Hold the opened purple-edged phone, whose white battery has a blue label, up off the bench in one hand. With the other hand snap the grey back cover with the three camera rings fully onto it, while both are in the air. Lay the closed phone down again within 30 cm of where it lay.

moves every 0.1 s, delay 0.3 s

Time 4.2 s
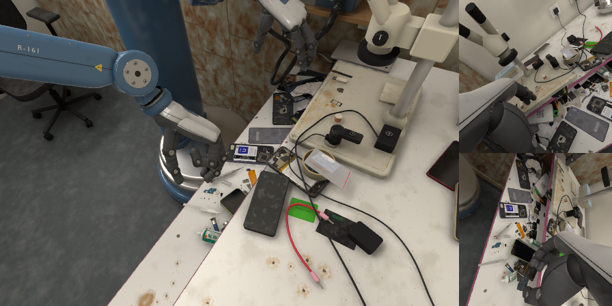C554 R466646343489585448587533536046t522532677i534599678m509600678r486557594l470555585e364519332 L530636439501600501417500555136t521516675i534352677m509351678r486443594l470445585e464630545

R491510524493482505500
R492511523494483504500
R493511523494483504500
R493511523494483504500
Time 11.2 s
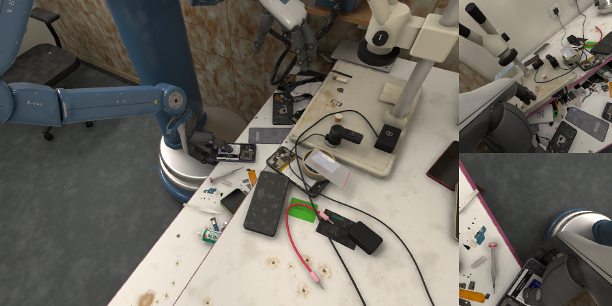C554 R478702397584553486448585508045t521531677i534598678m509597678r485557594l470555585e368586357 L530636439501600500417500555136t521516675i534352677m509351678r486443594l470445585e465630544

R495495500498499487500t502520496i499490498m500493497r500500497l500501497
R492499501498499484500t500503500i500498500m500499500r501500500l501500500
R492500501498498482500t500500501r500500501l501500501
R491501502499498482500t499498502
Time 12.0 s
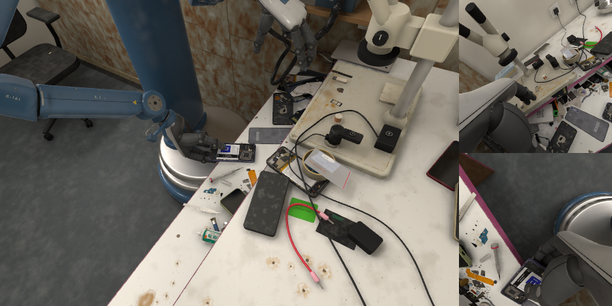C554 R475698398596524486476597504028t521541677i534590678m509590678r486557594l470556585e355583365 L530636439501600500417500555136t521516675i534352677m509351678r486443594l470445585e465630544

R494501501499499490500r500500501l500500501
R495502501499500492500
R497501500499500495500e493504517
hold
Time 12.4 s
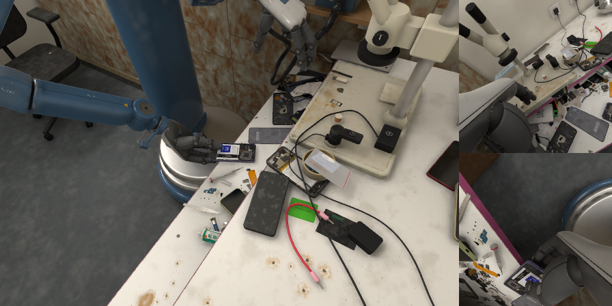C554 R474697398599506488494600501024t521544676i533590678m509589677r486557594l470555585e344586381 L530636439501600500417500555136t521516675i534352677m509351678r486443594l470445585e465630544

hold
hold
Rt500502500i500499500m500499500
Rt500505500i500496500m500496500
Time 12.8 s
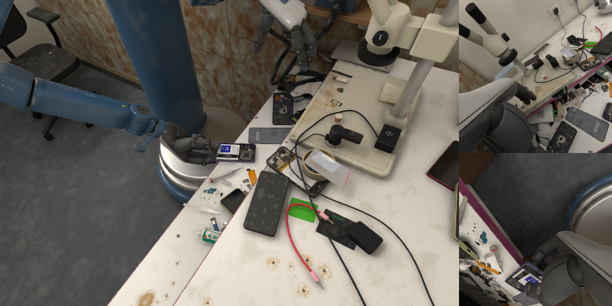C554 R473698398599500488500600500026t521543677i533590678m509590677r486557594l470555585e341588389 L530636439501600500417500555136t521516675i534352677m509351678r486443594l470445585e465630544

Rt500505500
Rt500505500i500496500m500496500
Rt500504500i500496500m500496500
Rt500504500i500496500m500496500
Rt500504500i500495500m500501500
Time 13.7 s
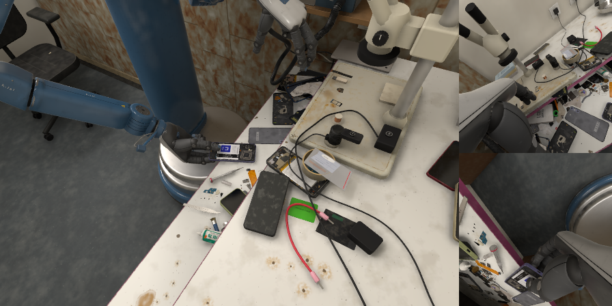C554 R472698398599500488500600500009t522553677i534582678m509585678r486557594l470555585e341588389 L530636439501600501417500555136t521516675i534352677m509351678r486443594l470445585e465630544

Rt500504500
Rt500503499i499496499m500498500
Rt501511495i498491497m500494497r500500497l501500497
Rt502521491i498486495m499489495r500500496l501501496
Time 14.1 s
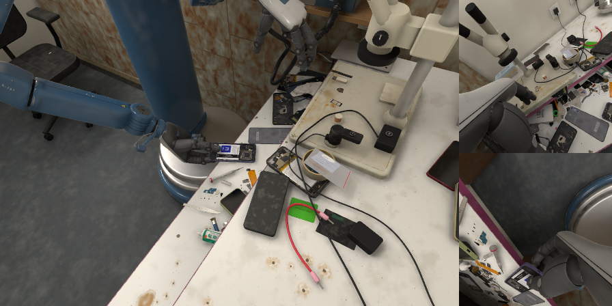C554 R472698398599500488500600500007t522557677i534584679m509586678r486557594l470555585e341588389 L530636439501600500417500555136t521516675i534352677m509351678r486443594l470445585e465630544

Rt503527488i497484494m499487494r500500496
Rm499488495r500500496l501501496
Rr500500496
Rr500500496l501501497
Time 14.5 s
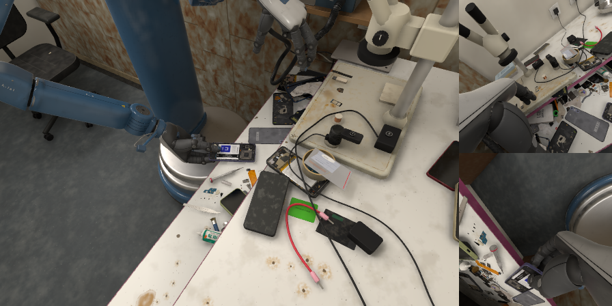C554 R473698398599500488500600500001t522560675i534582678m509583677r486557591l470556582e341588389 L530636439501600500417500555136t521516675i534352677m509351678r486443594l470445585e465630544

Rr500501496l500501497
Rr500501496l500501497
Rr499501496l500501497
hold
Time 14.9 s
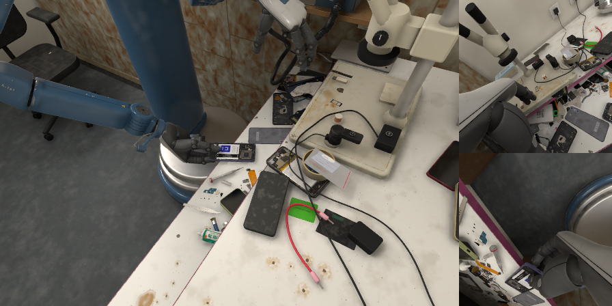C554 R472698398599500488500600500001t521560675i533582678m508583677r486557586l470557578e341588389 L530636439501600501417500555136t521516675i534352677m509351678r486443594l470445585e465630544

Rr499501497l500501497
hold
Rr500502498 Lt500498501i500505501m500502500
R500497502 Lt500495501i500508501m500506500
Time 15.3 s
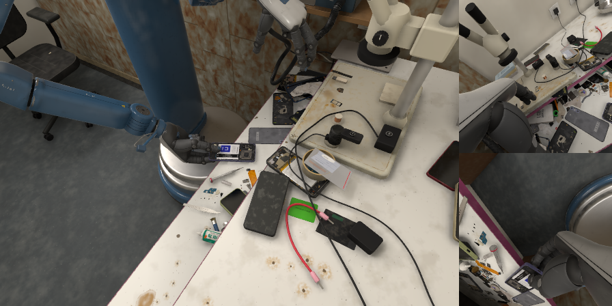C554 R472698398599500488500600500001t521560675i533582678m508583677r486558582l469559574e341588389 L530636439501600500417500555136t521516675i534352677m509351678r486443594l470445585e465630544

R499494502 Lt500492501i500510500m500509500
R498490501 Lt500490501i500510500m500510500
R498486501500499500500 Lt500489501i500510500m500510500
R500482503500497500500 Li500510500m500510500
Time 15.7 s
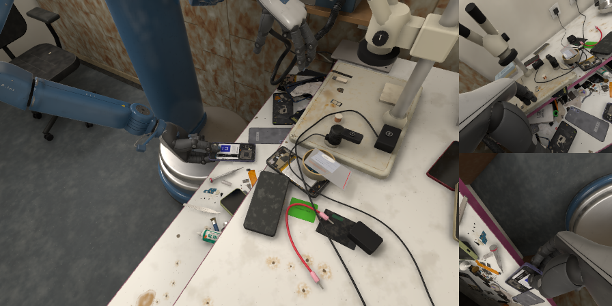C554 R472697398599500488500600500001t521560675i533582678m508583677r486560580l469559572e341588389 L530636439501600501417500555135t521513676i534359678m509355678r486443594l470445585e465630544

R503478506500495500500 Li500505500m500511500
R507476508499491501500 Lt500498498i500505500m500510500
R510475511499487502500 Lt500495499i500504500m500505500
R514474513500483502500 Lt500491500i500504500m500503500
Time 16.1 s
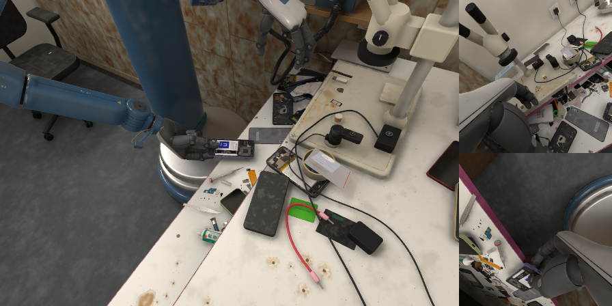C554 R472691399600501492499600501001t521560675i533582678m508583677r486560579l469559572e339582385 L530636439501600500417501555107t521500677i534373678m509370678r486443594l470445585e465630544

R517474515500482502500 Lt500495500i500503500m500504500r500500499
R517477513500483501500 Lt500483500i499510500m500510499r500499496l501499497
R516480512500485501500 Lt500499500i500500501m501500500r499500500l501500500
R516483511500486500500 Lt500501500i500497500m500497500l500500501
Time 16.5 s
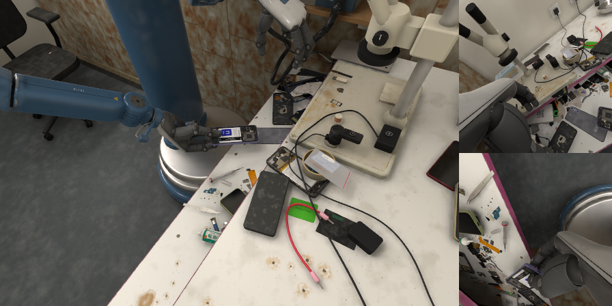C554 R476682404599505509495600500001t521560675i533582678m508583677r486560579l469559572e343576372 L530636439501600500416501555096t521494677i534377678m509376678r486443594l470445585e465630544

R517485509500488500500 Lr500500502
R516487509501489499500 Lm500498500
R516487507501489499500
R516489507501490499500
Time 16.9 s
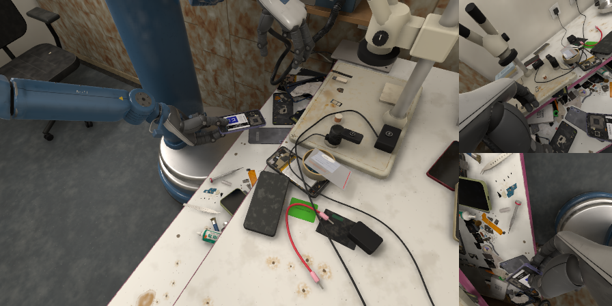C554 R483675409596507528494600499001t521560675i533582678m508583677r486560579l469559572e354570356 L530636439501600501417501555091t521490677i533378678m509378678r486443593l470445585e465630544

R516489505500491499500
R515490507501491499500
R515490506501492500500
R515490506500492500500
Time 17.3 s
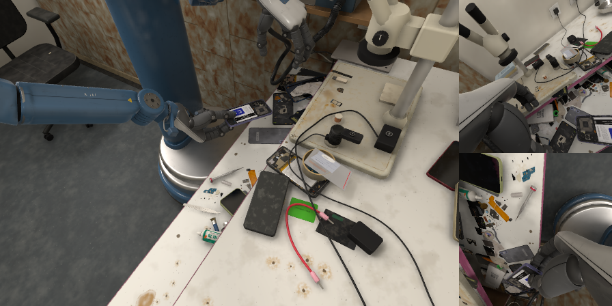C554 R489671412591505541495600499001t521560675i533582678m508583677r486560579l469559572e363567347 L530636439501600501416501555093t521490677i533377678m509377678r486443594l469445585e464630544

R515490506500492499500
R514491506500492499500
R514491507501492499500
R515490506501493499500
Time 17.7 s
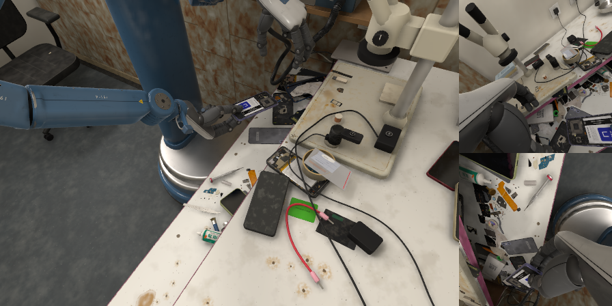C554 R495667415586505551495600499001t521560675i533582678m508583677r486560579l469559572e373564339 L530636439501600501416501555093t521490677i533377678m509377678r486443594l469445585e464630544

R515491506501493499500
R514491507500492499500
R515490507500492500500
R516489507500492500500
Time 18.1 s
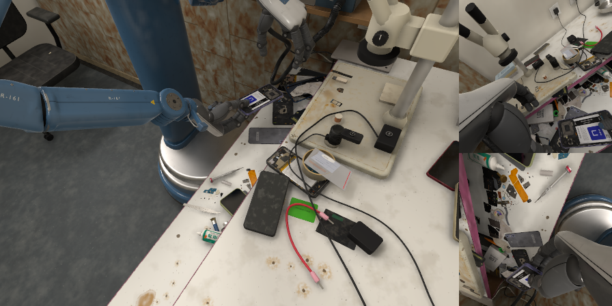C554 R501664417581503559496600500001t521560675i533582678m508583677r486560579l469559572e383562333 L530636439501600501416501555093t521490677i533377678m509377678r486443594l469445585e464630544

R517489507501491499500
R518489508501490499500
R520488508501490499500
R522487509500489499500t503525489r499502500
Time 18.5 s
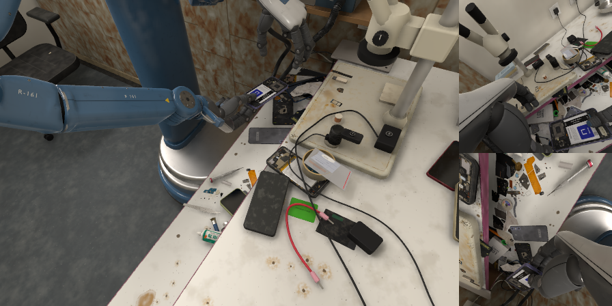C554 R507660420574502567497600500001t521560675i533582678m508583677r486560579l469559572e396557328 L530636439501600501416501555093t521490677i533377678m509377678r486443594l469445585e464630544

R522487510501489499500
R521487509501490499500
R516490507500492499500
R510493505500494499500
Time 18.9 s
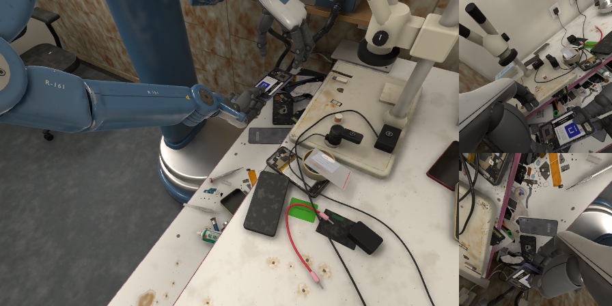C554 R515655423562500578498600501001t521560675i533582678m508583677r485561580l469559572e417550322 L530636439501600501416501555093t521490677i533377678m509377678r486443594l469445585e464630544

R504496504
R501498503
hold
hold
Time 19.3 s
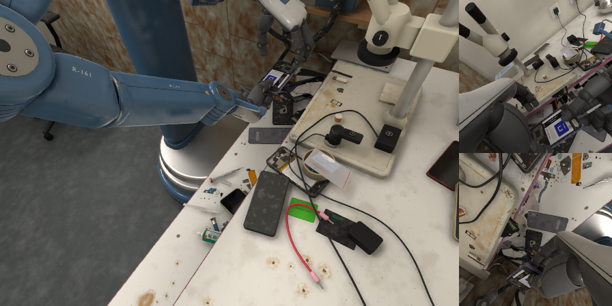C554 R520652425555499583499600502001t521560675i533582678m508583677r485561580l469559572e425547321 L530636439501600501417500555093t521490677i533377678m509377678r486443594l469445585e464630545

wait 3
L500499502
hold
hold
R500498502 L499499502
R501495503501500500500
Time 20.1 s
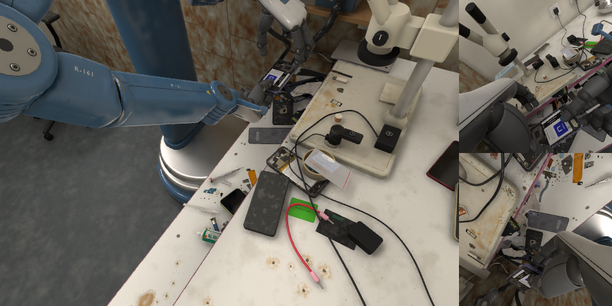C554 R520652425555499583499600502001t521560675i533582678m508583677r485561580l469559572e426547321 L530636439501600500417500555093t521490677i533377678m509377678r486443594l469445585e464630545

R502491505503500500500
R504484508505500499500
R505479510506500499500
R505477510506500499500
R503479508505500499500
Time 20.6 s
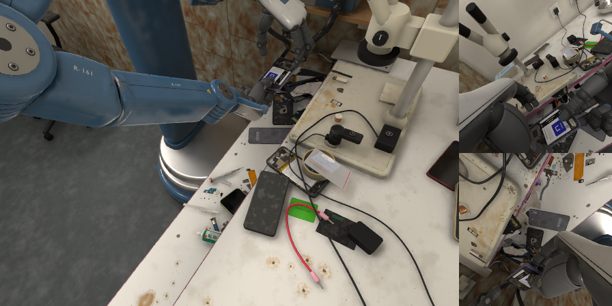C554 R520650426555497583499600504001t521560675i533582678m508583677r485561580l469559572e426546321 L530636439501600500417500555093t521490677i533377678m509377678r486443594l469445585e464630545

R502481504
R500484501
R500488500
R500492501
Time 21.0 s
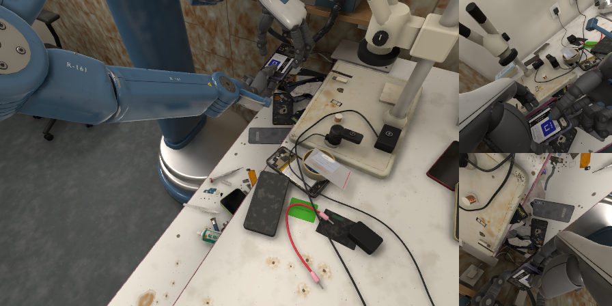C554 R522641429555491583500599511001t521560675i533582678m508583677r485561580l469559572e424546321 L530636440501600500417500555093t521490677i533377678m509377678r486443594l469445585e464630545

hold
hold
hold
hold
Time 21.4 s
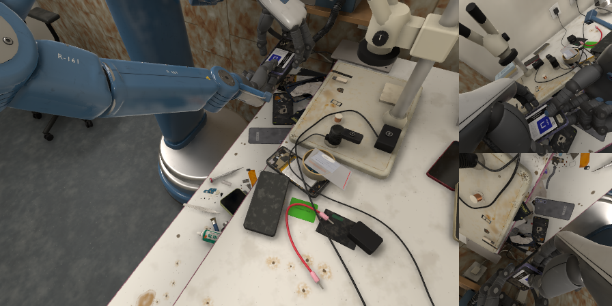C554 R523637429555490583501599511001t521560675i533582678m508583677r485561580l469559572e423542320 L530636439501600501417500555093t521490677i533377678m509377678r486443594l469445585e464630545

Rt502524490 Lt500499500i500502500m500502500
Lt500496500i500505500m500505500
hold
Lt500496500i500505500m500505500
Lt500496500i500505500m500505500
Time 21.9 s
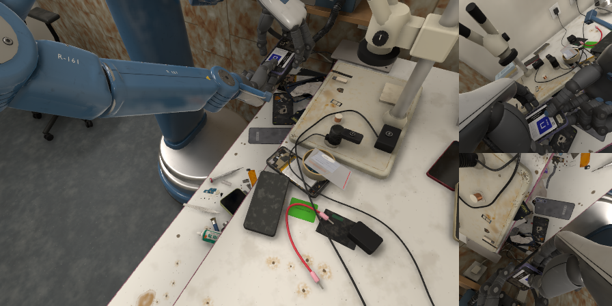C554 R523637429555490583501599511001t521560675i533582678m508583677r485561580l469559572e423543320 L530636439501600501417500555092t521490677i533377678m509377678r486443594l469445585e464630545

Lt500496500i500505500m500505500
Lt500496500i500505500m500505500
Lt500496500i500505500m500505500
Lt500496500i500499500m500499500
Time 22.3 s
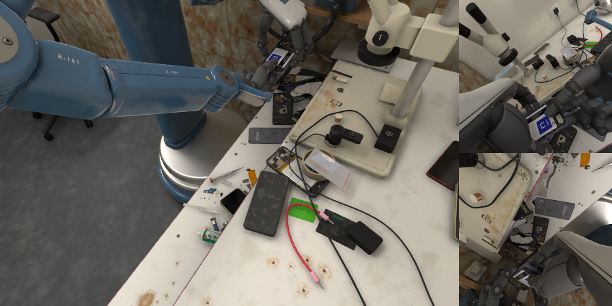C554 R523637429555490583501599511001t521560675i533582678m508583677r485561580l469559572e423543320 L530636439501600500417500555081t522486677i533383678m509384678r486443594l469445585e464630545

Lt499500500i500501500m500501500
Lt500489499i500506500m500506499r500500498l501500498
Lt501478497i499513498m500513497r500500496l501499496
Lt502469495i499517498m500516496r500500496
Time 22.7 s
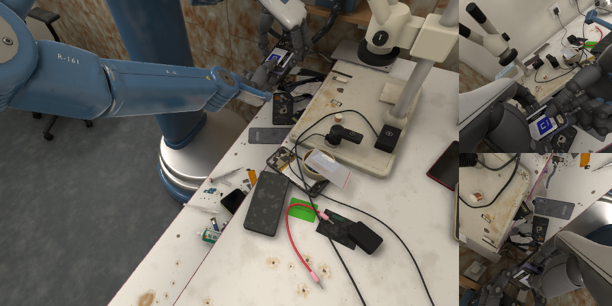C554 R522637429555490583501599511001t521560675i533582678m508583676r485561580l469559572e423543320 L530636439501600500416501555074t522482677i533387678m509387678r486443594l469445585e464630545

Lr500500496l501499496
Lt502468494i499518497m499517496r500500496l501499497
Lr500500496l501499497
Lr499499496l500499497
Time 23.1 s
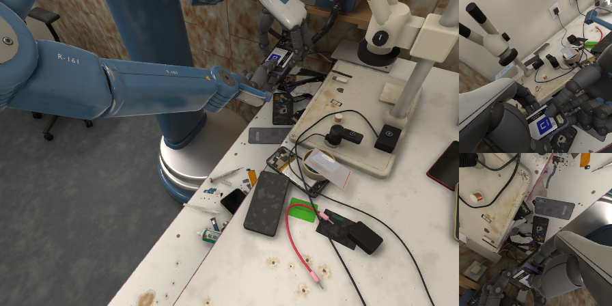C554 R522637429555490583501599511001t521560675i533582678m508583677r485561580l469559572e423543320 L530636439501600500416501555070t521480677i533388678m509388677r486443590l470444581e464630545

Rt502519493i498488496m500492497 Li498517498r499499496l500500497
Rt501506498i500496499m500497499 Lr500499496l500499497
Rt500499500i500501500m500501500
Lr500499497l500499497
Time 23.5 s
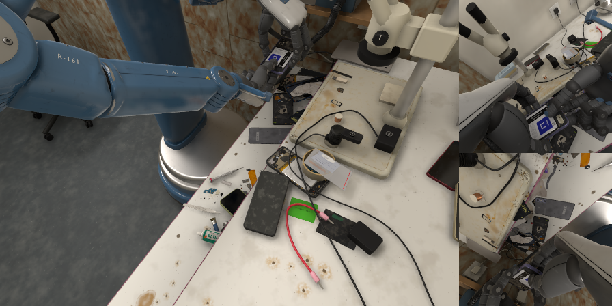C554 R522637429555490583501599511001t521560675i533582678m508583677r485561580l469559572e423543320 L530636439501600501416500555070t521480677i534389678m509389677r486442585l470442577e464630545

Ri500501500m500501500
Rt500500499i500501500m500501500 Lr499498498l500499498
Rt500498500i500503500m500503500
Rt500490500i500507499m500508500r500498503l501498503
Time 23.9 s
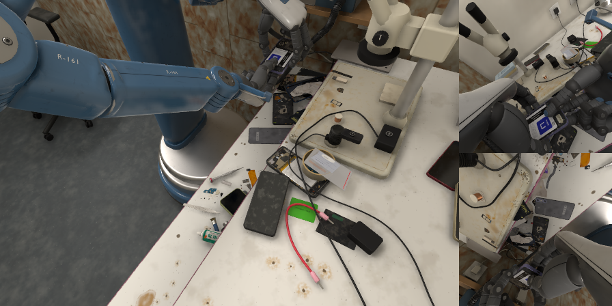C554 R523637429555490583501599512005t521557676i533583678m508584677r485561580l469559572e423543320 L530636439501600500416500555070t521480677i533388678m509389677r486442581l470441574e464630545

Rt500484501i500510500m500511501r500498504l500498505
Rt501483501i500511500m500512501r501497509l501496506
Rt501486501i500511501m500511501r501499506l500498507
Rt500491500i500507500r501500505
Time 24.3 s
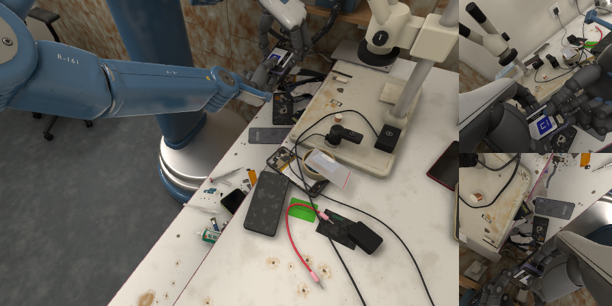C554 R523637429555490583501599512016t521552676i533588678m508590677r485560581l469558574e423543320 L530636439501600500416500555070t521480677i533388678m509389677r486440580l469440572e464630545

Rt500495500i500502500r500500503l501501504
Rm500499500r499500503l501500503
Rr499500503
Rm500497500r500499502
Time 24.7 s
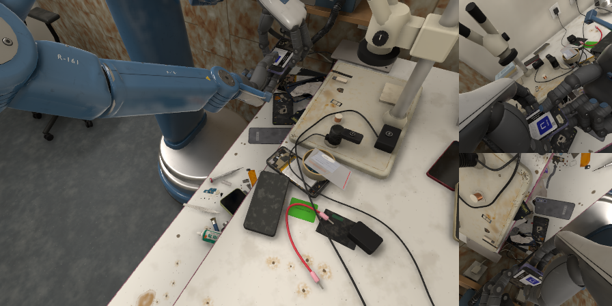C554 R523637429555490583501599512045t521535676i533600678m509603678r487559589l469555581e423543320 L530636439501600500417500555070t521480677i533388678m509389677r486440580l469440572e464630545

Rr500499502
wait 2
R499499501
R498499499
R495500494
R492501487
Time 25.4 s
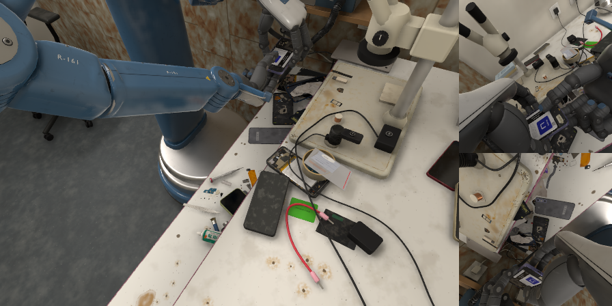C554 R523637429555490583501599512044t521534676i533599678m508600678r486557593l470555584e423543320 L530636439501600500417500555070t521480677i533388678m509389677r486440580l469440572e464630545

R486502479e480493498
R482502473e474491498
R479504472499501500500e472491499
R479508474499503501500e472494500
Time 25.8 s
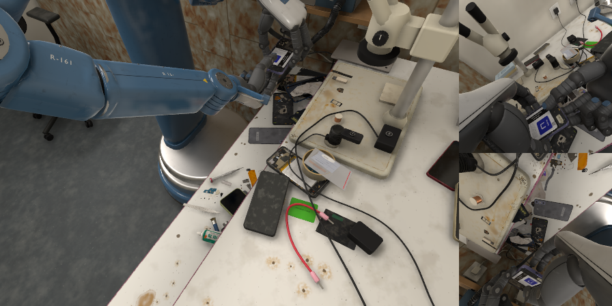C554 R521637426555490583501599512044t521534676i533599678m509600678r486557593l470555584e420542320 L530636439501600500417500555070t521480677i533388678m509389677r486440580l469440572e464630545

R478514483498506503500
R476520492497509506500
R475525502495513507500
R475528507494515508500
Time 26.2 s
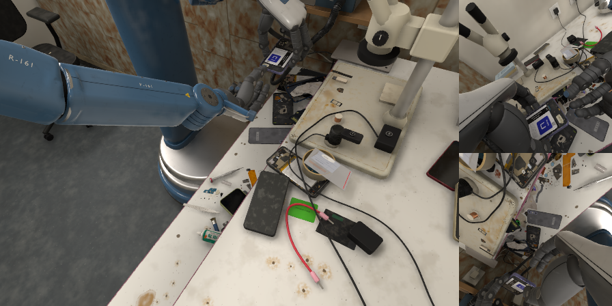C554 R512639415557491582500599510044t521534677i533599678m509600678r486557593l470555584e409538320 L529636439501600500417500555070t521480677i533388678m509389677r486440580l469440572e464630545

R474531509494516509500
R475531509494517510500
R475530509494517510500
R476529509494516510500
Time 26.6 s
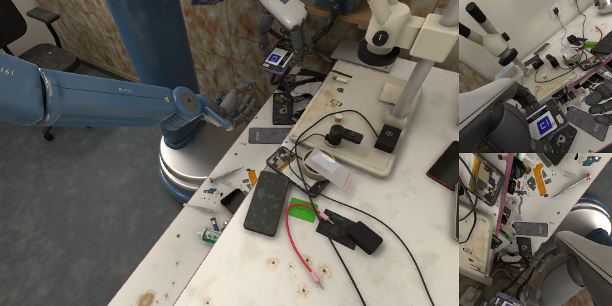C554 R504650413570501572492600506044t521534677i533599678m509600678r486557593l470555584e400542322 L530636439501600500417500555070t521480677i533388678m509389677r486440580l469440572e464630545

R477530510494516510500
R478530510494516510500
R480530509494516509500
R483529507494516509500
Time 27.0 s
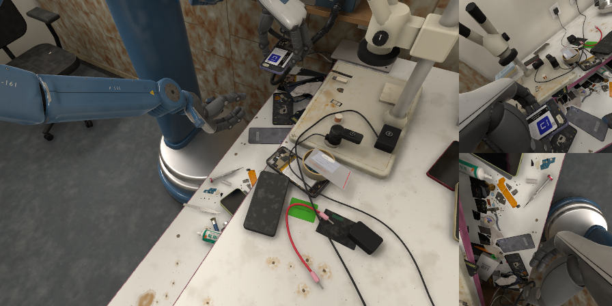C554 R494664416583516553480598502044t521534677i533599678m509600678r486557593l470555584e393551326 L530636439501600500417500555070t521480677i533388678m509389677r486440580l469440572e464630545

R491528506494517510500
R499526503493517510500
R505525501493516510500
R508524500494516510500
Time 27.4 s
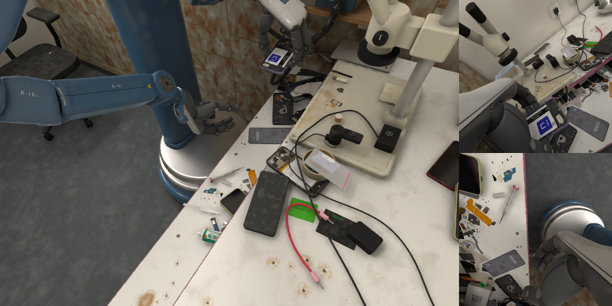C554 R486679418590533529466594500044t521534677i533599678m509600678r486557593l470555584e394567332 L530636439501600500417500555070t521480677i533388678m509389677r486440580l469440572e464630545

R509522499494516509500
R508520500495514508500
R506514500496510506500
R504508501498507504500
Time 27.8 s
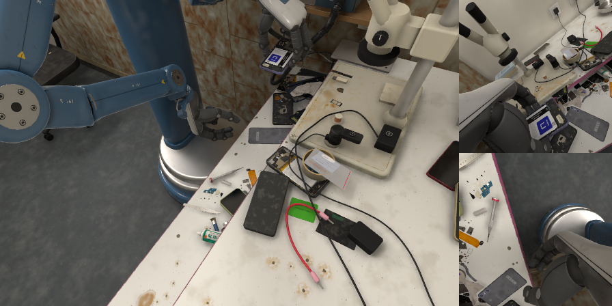C554 R488689416589545509455589502044t521534677i533599678m509600678r486557593l470555584e401576336 L530636439501600501417500555070t521480677i533388678m509389677r486440580l469440572e464630545

R501504501
R501501501
hold
hold
